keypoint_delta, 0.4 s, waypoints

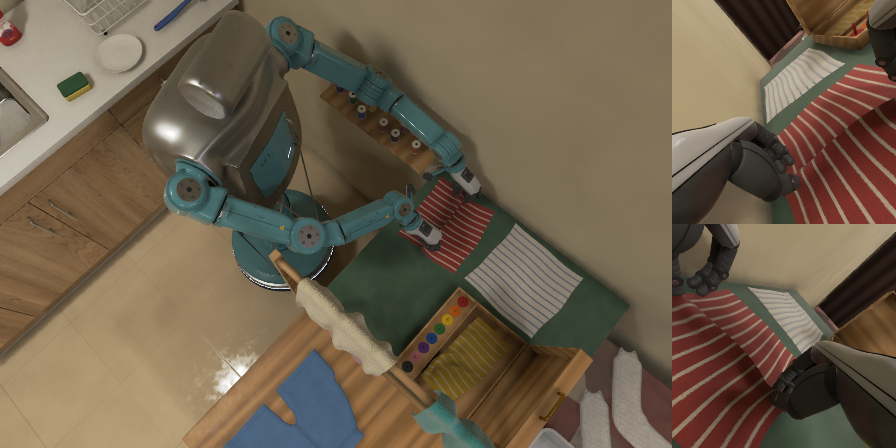R 202 1394 458, 1 100 -1, 85 -1 -52, 0, tips 16 42 123, 21 55 125, 4 56 125. L 323 1385 605, 0 100 1, -83 0 55, 14, tips 15 -33 124, 21 -61 125, 4 -61 125. Base. Camera 2226, -5 94 35, 100 6 0

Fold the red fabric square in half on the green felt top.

R500500500t501511496i500492497m500496498 L499511500485500511515500491t500509500i500491500m500491500 B500500500
